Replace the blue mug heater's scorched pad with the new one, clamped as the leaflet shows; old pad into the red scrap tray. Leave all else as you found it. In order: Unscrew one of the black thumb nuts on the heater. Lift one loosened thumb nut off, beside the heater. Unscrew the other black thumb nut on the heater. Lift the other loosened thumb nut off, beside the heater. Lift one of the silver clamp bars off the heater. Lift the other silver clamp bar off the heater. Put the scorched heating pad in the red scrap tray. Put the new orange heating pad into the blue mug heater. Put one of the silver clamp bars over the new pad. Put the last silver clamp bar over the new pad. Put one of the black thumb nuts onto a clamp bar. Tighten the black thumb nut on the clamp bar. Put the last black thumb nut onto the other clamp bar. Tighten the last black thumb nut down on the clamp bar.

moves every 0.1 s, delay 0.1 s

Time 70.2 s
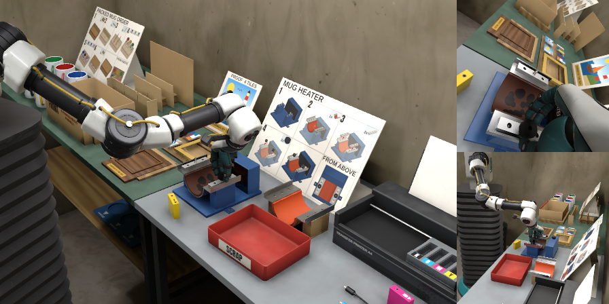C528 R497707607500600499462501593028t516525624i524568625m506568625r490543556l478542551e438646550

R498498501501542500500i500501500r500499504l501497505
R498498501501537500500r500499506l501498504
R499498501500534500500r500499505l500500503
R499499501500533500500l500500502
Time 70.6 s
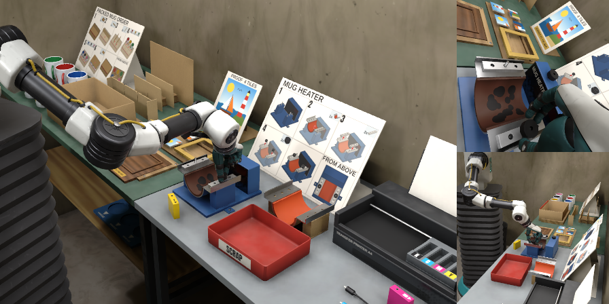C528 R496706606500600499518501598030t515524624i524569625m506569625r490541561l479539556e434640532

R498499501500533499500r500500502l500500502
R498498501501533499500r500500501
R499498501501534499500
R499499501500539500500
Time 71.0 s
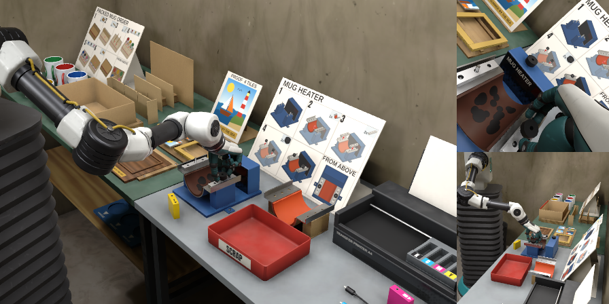C528 R496706606500600500560500580030t515524624i524569625m506569625r490540565l478539559e430642527

R499499501500547500500
R500498501500554500500
R500499501499559500500
R499499501499560500500
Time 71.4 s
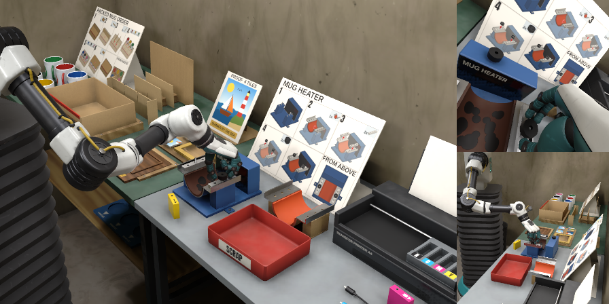C528 R496706606500600501596500529030t515524624i524569625m506569625r490540566l478539559e422658535

R499499502499560500500
R499499501499559500500
R499499501499559501500
R498499501499560501500t500501500
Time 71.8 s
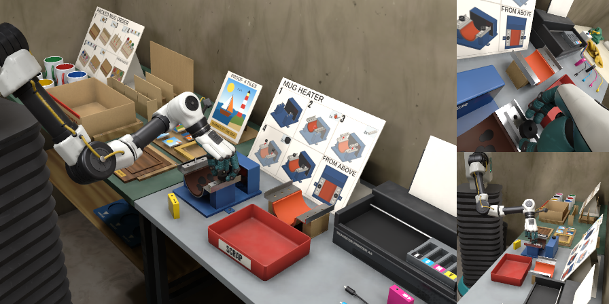C528 R497706606500600501586500449030t515524624i524569625m506569625r490540566l478539559e416670563

R498499501499560501500t500508498i499497499m500497499r500500499l501500499
R498498501498550501500t500502500i500499500m500499500r501500500l501500500
R498497500499527501500t500509498i499496499m500496499r500500498l501500499
Rt502514496i499493498m500494498r500500497l500500497
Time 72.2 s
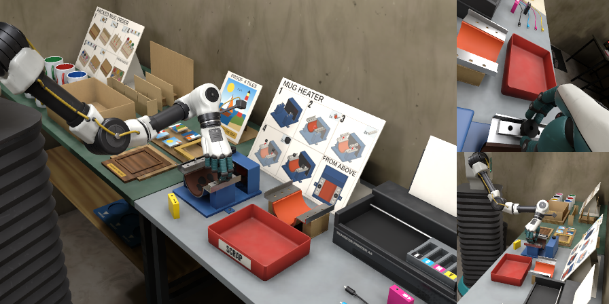C528 R496707607501600500524500403025t515528623i523567625m506568624r490540565l479539559e422663587

Rt502518495i499491498m500492497l501500497
Rm500493498r500500497
R498498499499500500500t501517495r500500497l501501498
R498498499499490500500t501518494i499492498m500493498l500500498
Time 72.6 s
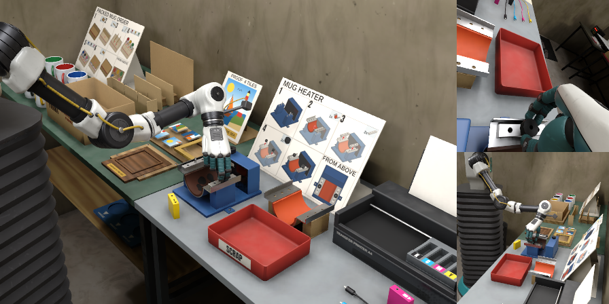C528 R496706607500600500516500401020t515530623i523565624m506565624r490540562l479539556e423662589

R499498499500468500500r500500497l500500498
R499498499500449500500t501515495i499492498m500494498l500500498
R499498499500441500500t502517495i499491498m500493498r500501497l500501498
R499498499500440500500t502518495l500501498
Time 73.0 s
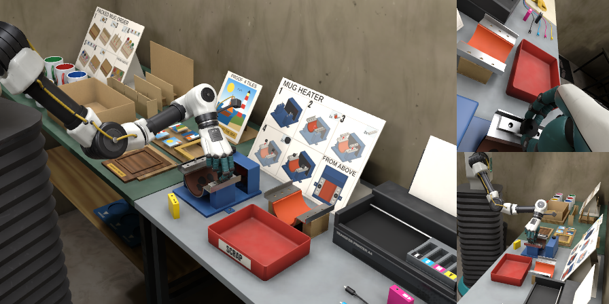C528 R496706607500600500552500414020t515530623i523565625m506565624r490540559l479540554e419668579

R500498499500439500500
R500498500500439500500t501519494r500501499l500501499
R500499500500440500500
R499499501501440500500
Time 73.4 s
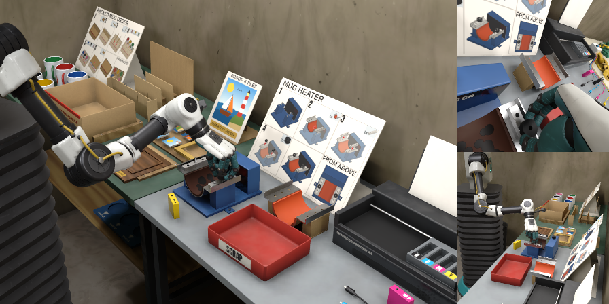C528 R496706606500600499598500481019t516530624i524565625m506563624r490541557l478541552e417668552

R499499501501440500500t500519494r499501499
R499499501501446501500
R499498502501455501500
R499499502501462500500
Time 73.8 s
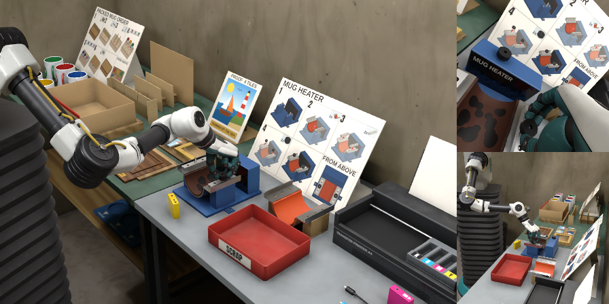C528 R496706606500600499582500557019t516530624i524565625m506564624r490542556l478541551e426650530

R499499502501466500500t500517495i499492498m500494498r500501499
R499499501500467500500t500514496i499494499m500496499
R500499501500468500500i499493498m500495498
R499499501500468500500t501513496i499494498m500496498
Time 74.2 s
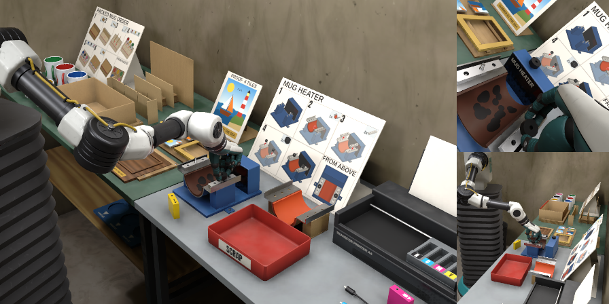C528 R496706606500600499544500590020t515530624i524565625m506564625r490543556l478541551e432639528

R499499501500466501500t501515496i499493498m500495498
R499499501500462501500t501517495i499492498m500494498
R499499502500458500500t501519494i499491498m500493498
R499499502500456500500
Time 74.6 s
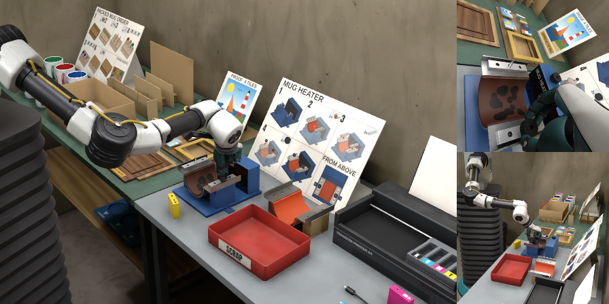C528 R496706606500600500497500600020t515530624i523565625m506565624r490543556l478541551e436642537

R499499502500456500500t501520493i499489497m500492497
R498499502499458500500
R497499502499467500500t500510498i499495499m500496499
R497499502499482501500t499500500i499500500m500501500
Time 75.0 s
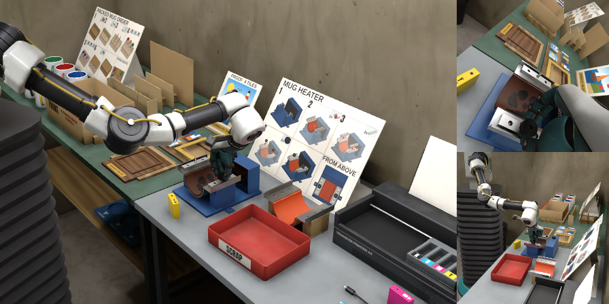C528 R497706606501600501442500581019t516531624i524565625m506564624r490543556l478541551e440646560

R497499501t500499500i500502500m500502500
Ri500502500
R497498499499500499500m500501500
hold
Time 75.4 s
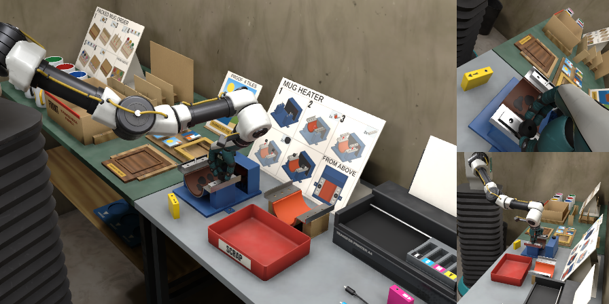C528 R497706607499600501430499571024t516527624i524566625m506565624r490543556l478541551e442644570

Rt500503499
R498498500500503500500t500500499i500503500m500503500
R499499499500516500500
R499498499500531499500
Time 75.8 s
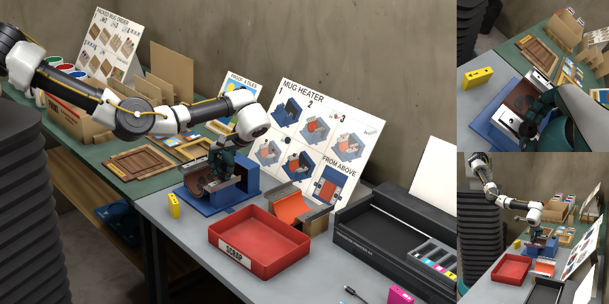C528 R496706607500600500430500572025t515526624i524567625m506566624r490543556l478541551e441645568

R498498498500540499500
R497497498500543500500
R497497499501544500500
R498498501501542500500t500499501r500499502l500499503
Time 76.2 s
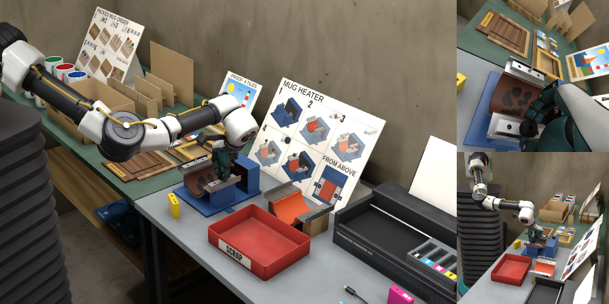C528 R497706606500600499473501596028t515526623i524570625m506568624r490543556l478541551e437646546

R498498501501538500500t500498501m500501501r500498506
R499498501501535500500r500499505l501498506
R499498501500533499500r500499503
R498499502500533499500t500499500r500498504l500500503
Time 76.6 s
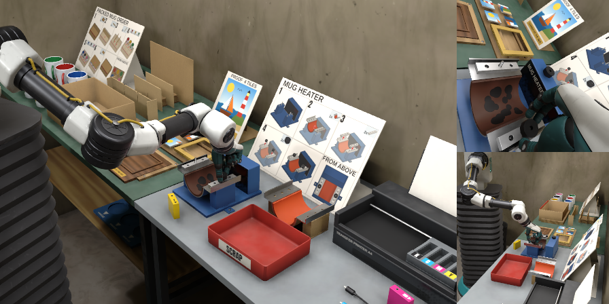C528 R496706606499600499527501596030t515525624i524570625m506569625r490541560l478540555e434639530

R498499502501533499500l500500502
R499498501501533500500r500499503l500500502
R499498501500536500500r500500502
R499499501500545500500
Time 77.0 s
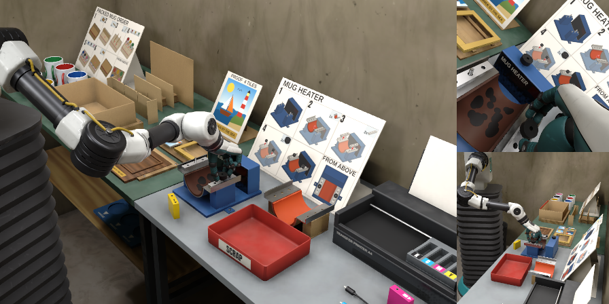C528 R496706606500600500566500575031t515524624i524570625m506570625r490539564l478539558e429643527

R499499501500553499500r500501501
R500499501499558499500r500501501
R500499501499559500500
R499499502499560500500
